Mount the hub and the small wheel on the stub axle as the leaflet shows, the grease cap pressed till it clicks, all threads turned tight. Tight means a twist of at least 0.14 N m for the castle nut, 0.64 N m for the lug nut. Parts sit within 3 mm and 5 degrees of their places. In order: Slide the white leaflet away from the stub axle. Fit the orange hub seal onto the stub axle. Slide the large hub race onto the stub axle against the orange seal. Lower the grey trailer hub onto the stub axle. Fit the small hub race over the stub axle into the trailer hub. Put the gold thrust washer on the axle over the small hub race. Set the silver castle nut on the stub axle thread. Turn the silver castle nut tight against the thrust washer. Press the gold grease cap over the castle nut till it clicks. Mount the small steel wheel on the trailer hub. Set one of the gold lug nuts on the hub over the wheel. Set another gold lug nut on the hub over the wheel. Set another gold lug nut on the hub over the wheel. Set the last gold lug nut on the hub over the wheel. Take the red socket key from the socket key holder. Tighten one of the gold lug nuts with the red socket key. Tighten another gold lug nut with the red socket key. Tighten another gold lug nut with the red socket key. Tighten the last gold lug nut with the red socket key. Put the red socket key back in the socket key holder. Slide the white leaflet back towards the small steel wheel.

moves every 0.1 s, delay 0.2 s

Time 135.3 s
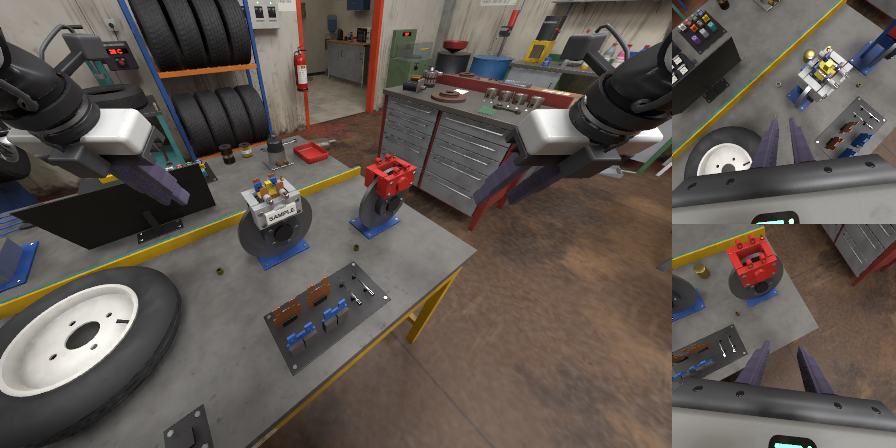C543 R573562332500591542600500501050e629519257 L428562332500591542600500500020e373516254 E500543

hold
hold
L500501501500500500526
L499505504500501500500
L498512509501503500500
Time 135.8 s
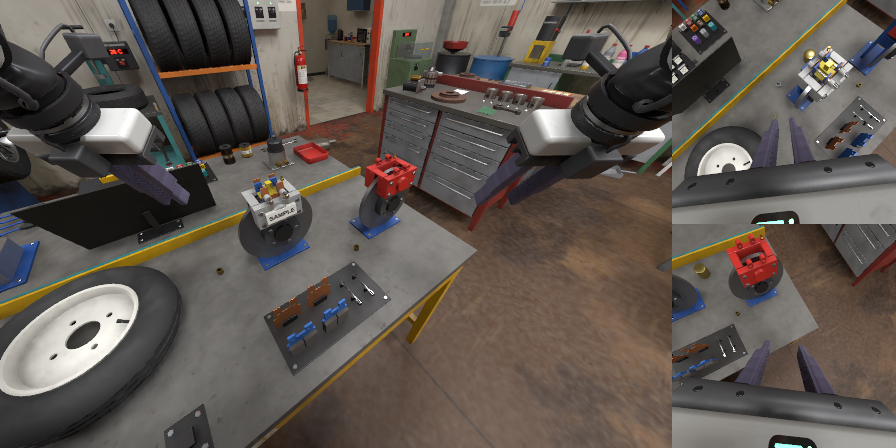C543 R573562332500591542600500501050e629519257 L428562332500591542600500500020e373515254 E500543

L496523517502505500500
L495533524503506500500
L494540529503507499500
L493543531504509499500
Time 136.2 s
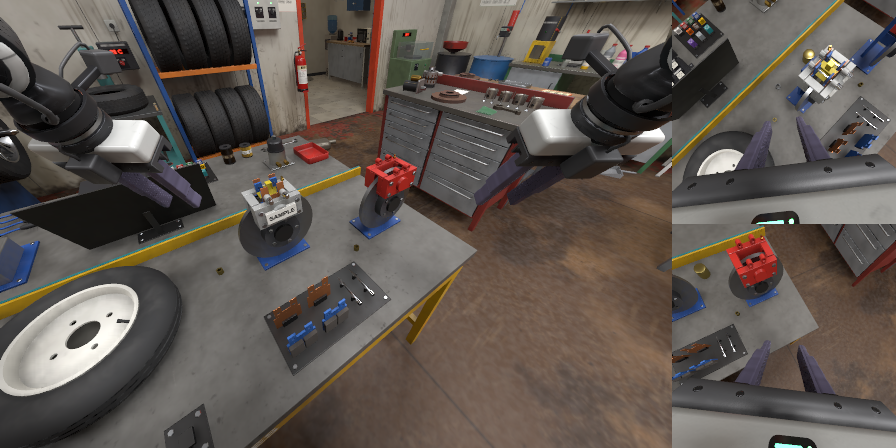C543 R573562332500591542600500501050e629519257 L427569338502590543600500495046e373519256 E500543

L493544532504509499500
L494544532504509500500e503511510
L494544532505509500500
L494543532504509499500
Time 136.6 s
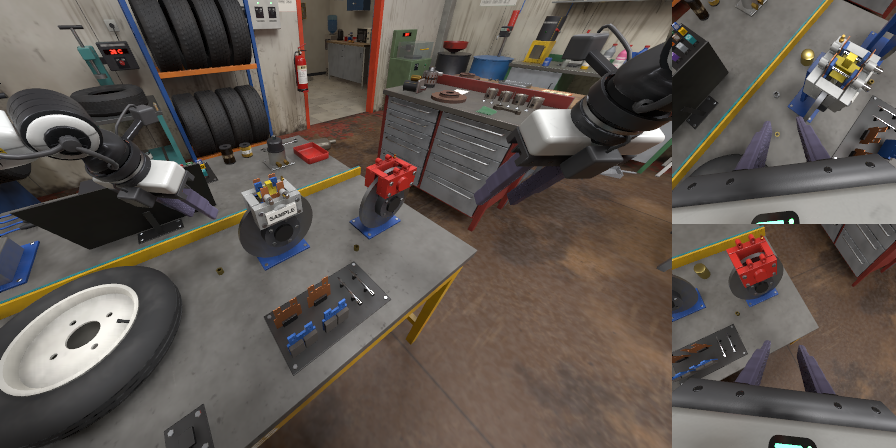C543 R573562332500591542600500501050e629519257 L424588351509588546598499482046e373526260 E500543

L493544532504509498500
L494543533504509499500
L495542531504508499500
L498540529504507499500
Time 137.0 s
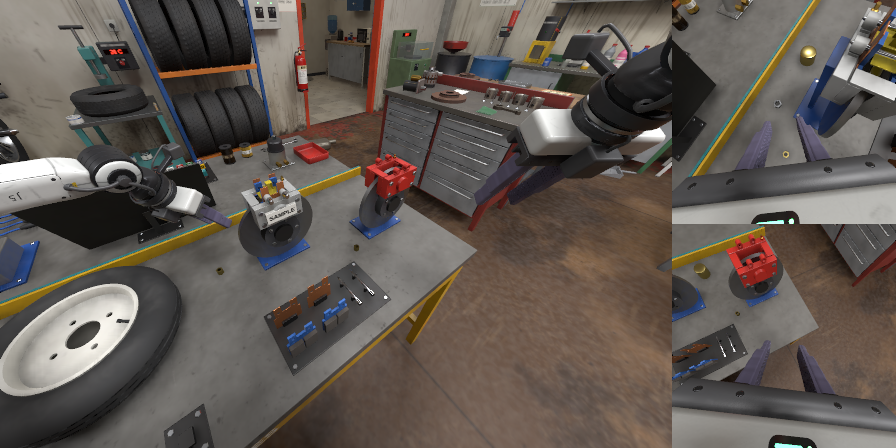C543 R573562332500591542600500501050e629519257 L421605363516586549595499470046e376531266 E500543

L501535525503505499500
L504529521
L505522515
L504515510
